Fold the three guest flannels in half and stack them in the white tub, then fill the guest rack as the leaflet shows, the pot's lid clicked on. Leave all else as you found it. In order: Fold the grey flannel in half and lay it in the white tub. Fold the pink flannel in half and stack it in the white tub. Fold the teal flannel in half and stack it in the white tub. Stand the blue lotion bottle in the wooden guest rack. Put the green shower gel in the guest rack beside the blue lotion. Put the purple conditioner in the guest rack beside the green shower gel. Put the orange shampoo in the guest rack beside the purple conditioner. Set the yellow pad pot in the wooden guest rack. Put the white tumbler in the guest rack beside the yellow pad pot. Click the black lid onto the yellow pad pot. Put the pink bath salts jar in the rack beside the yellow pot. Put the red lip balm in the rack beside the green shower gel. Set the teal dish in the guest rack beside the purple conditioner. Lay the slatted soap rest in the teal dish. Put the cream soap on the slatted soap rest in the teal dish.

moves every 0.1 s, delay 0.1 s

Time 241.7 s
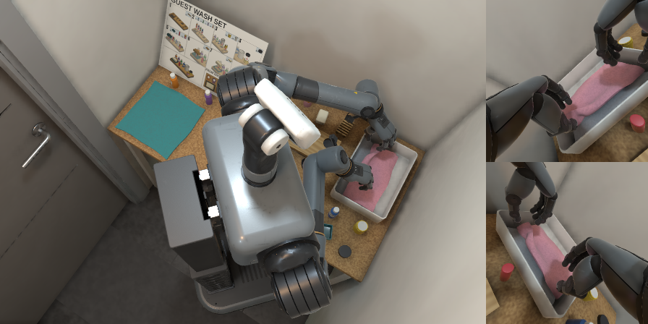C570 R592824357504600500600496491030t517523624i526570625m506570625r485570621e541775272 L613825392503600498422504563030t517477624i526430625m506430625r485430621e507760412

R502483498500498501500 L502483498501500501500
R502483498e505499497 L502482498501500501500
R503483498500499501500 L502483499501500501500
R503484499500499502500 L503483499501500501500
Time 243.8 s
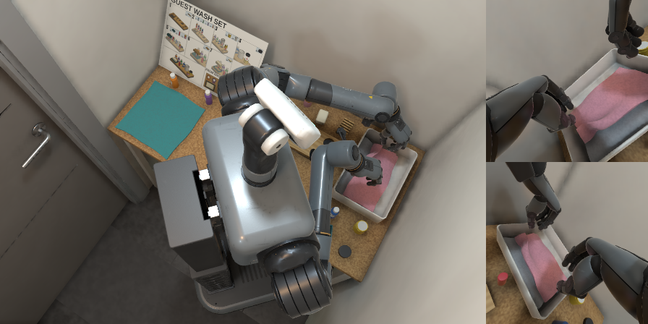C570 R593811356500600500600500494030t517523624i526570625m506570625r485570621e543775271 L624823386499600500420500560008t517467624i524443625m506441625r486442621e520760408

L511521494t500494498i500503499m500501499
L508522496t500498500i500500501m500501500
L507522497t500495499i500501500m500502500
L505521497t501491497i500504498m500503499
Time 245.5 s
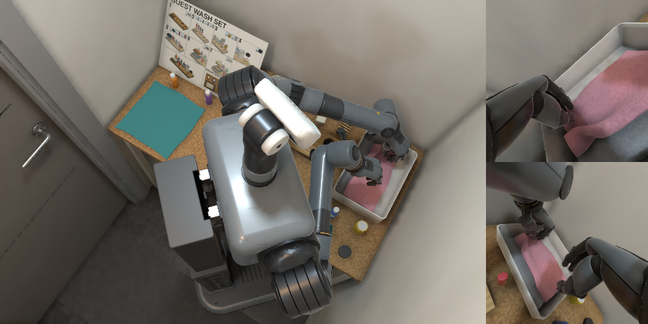C570 R593811356500600500600500494030t517523624i526570625m506570625r485570621e543775271 L628840385498600502419497559004t517464624i524443625m506443624r486442621e527761400

L491502505502500503500
L491501505502500503500
L490501505
L490502506501500502500
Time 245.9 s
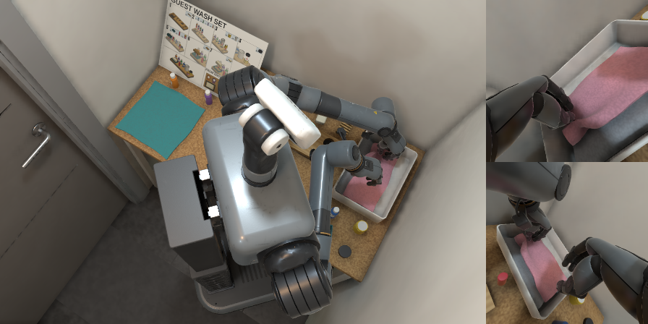C570 R593811356500600500600500494030t517523624i526570625m506570625r485570621e543775271 L624841387494600504420492559004t517464624i524443625m506443624r486442621e525762402

L490502506501500502500
L490502505501500502500
L490502506
L491501506
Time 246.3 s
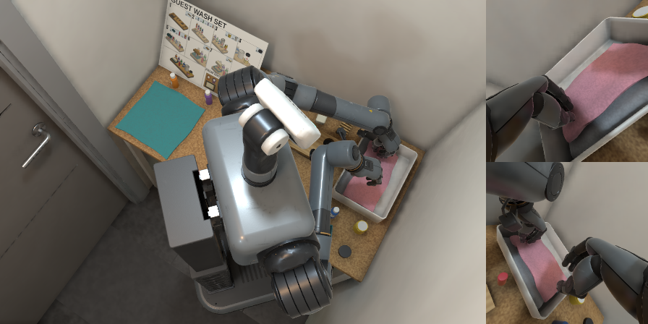C570 R593811356500600500600500494030t517523624i526570625m506570625r485570621e543775271 L620841390491599506420490559004t517464624i524443625m506443624r486442621e523762403

L490502506
L491502505
L493501504
L495501503
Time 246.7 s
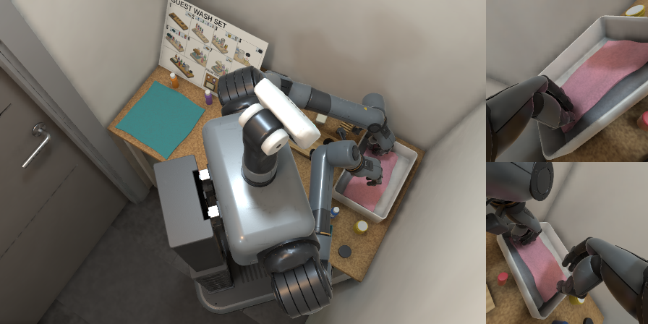C570 R593811356500600500600500494030t517523624i526570625m506570625r485570621e543775271 L616842392492599506420490559004t517464624i524443625m506443624r486442621e518762405

L496501502
hold
hold
hold
L500495500
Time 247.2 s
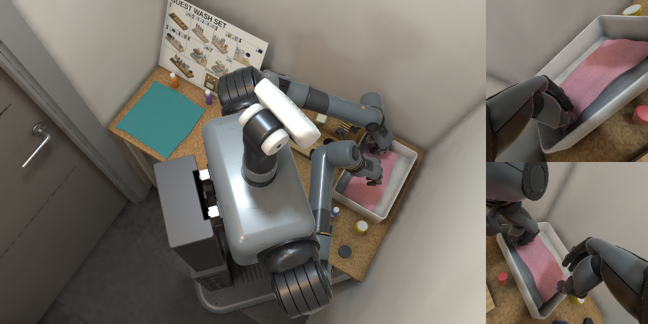C570 R593811356500600500600500494030t517523624i526570625m506570625r485570621e543775271 L615842393491599506420490559004t517464624i524443625m506443624r486442621e517762406

L500490500500501499500
L500484500499501498500
L499480499498501498500
L499476498498501498500
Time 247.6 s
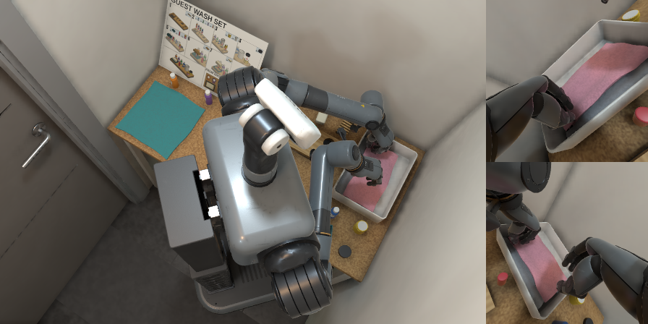C570 R593811356500600500600500494030t517523624i526570625m506570625r485570621e543775271 L615837393494600505420492560004t517464624i524443625m506443624r486442621e515762408

L499474498
L500472498498500498500
L500473498498500498500
L500473498498500498500
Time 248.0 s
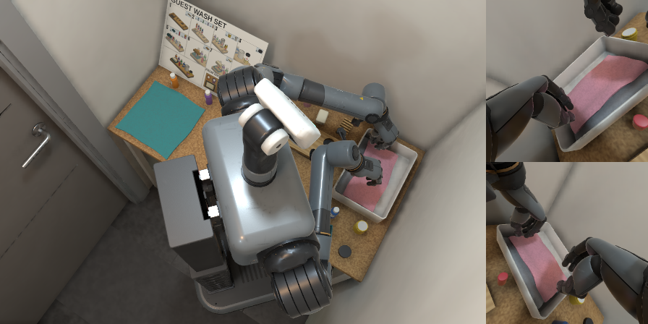C570 R593811356500600500600500494030t517523624i526570625m506570625r485570621e543775271 L615827392496600503420495560004t517464624i524443625m506443624r486442621e512760411

L500473498
L500476498499500499500
L500480499499500498500
L499485499499500499500
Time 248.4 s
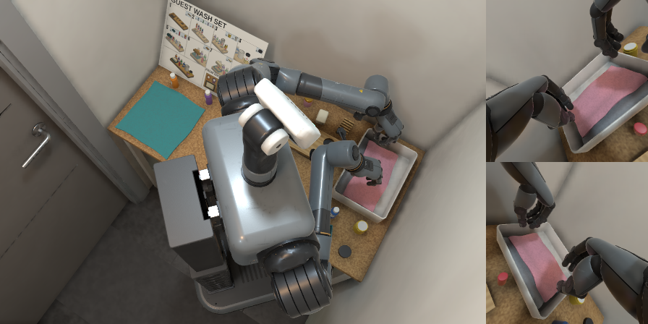C570 R593811356500600500600500494030t517523624i526570625m506570625r485570621e543775271 L615816391499600501420498560004t517464624i524443625m506443624r486442621e509759414

L500490499499500500500
L500495499
L500499500
hold
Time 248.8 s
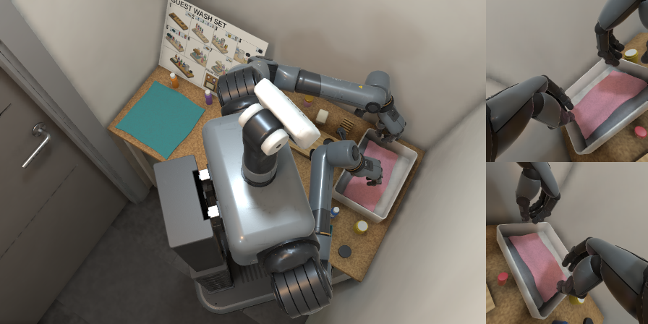C570 R593811356500600500600500494030t517523624i526570625m506570625r485570621e543775271 L614811391500600500420500560004t517464624i524443625m506443624r486442621e508758415

hold
B500500501
B498500506
B494500515
B490500525
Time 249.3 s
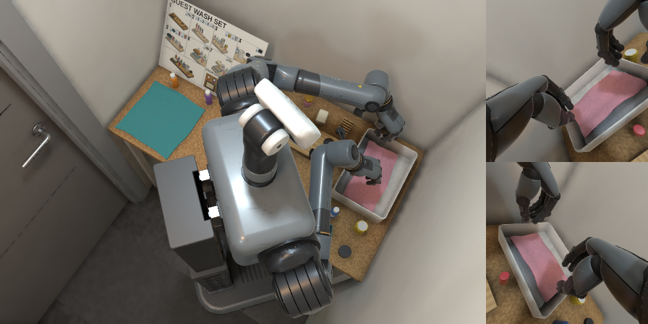C570 R592811357500600500600500496030t517523624i526570625m506570625r485570621e543775271 L613811392500600500419500559004t517464624i524443625m506443624r486442621e508758415

R497499501500499500500 L497499501 B486500532
B482499540
B478499548
R499499500 B475499554
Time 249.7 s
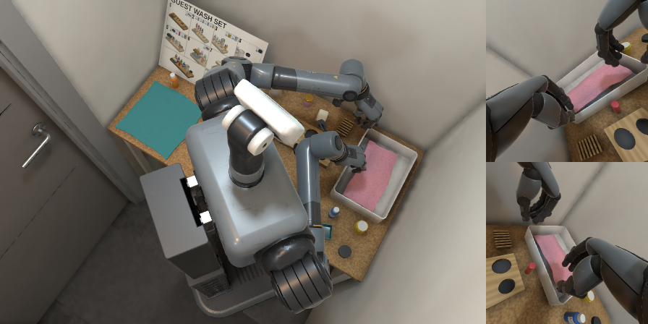C570 R579811368500600500600500509030t517523624i526570625m506570625r485570621e541775275 L595811405500600500413500549004t517464624i524443625m506443624r486442621e490758414

L499499500 B473499559
B471499564
B470499569
L499499499 B469499572
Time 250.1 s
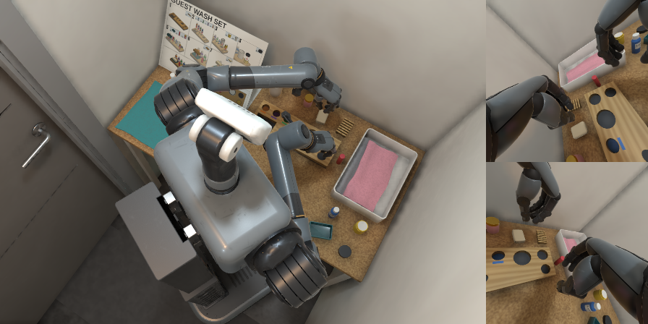C570 R553811379500600500596500529030t517523624i526570625m506570625r485570621e536774281 L561811419500600500405500530004t517464624i524443625m506443624r486442621e458758407

B468498575
B468498575
B470499573
L500500499 B471499569
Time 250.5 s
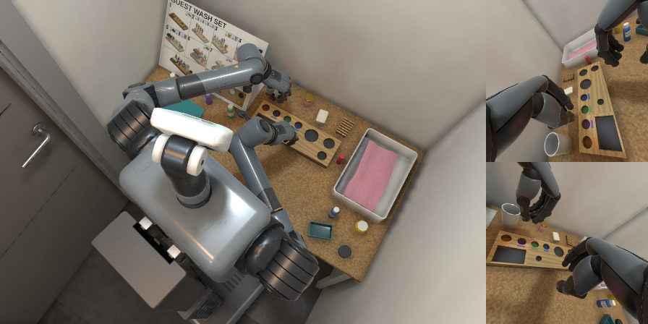C570 R518811386500600500585500553030t517523624i526570625m506570625r485570621e526774288 L515811427500600500400500504004t517464624i524443625m506443624r486442621e415758386

B473499567
B475499562
B478499554
L501500500 B481499546
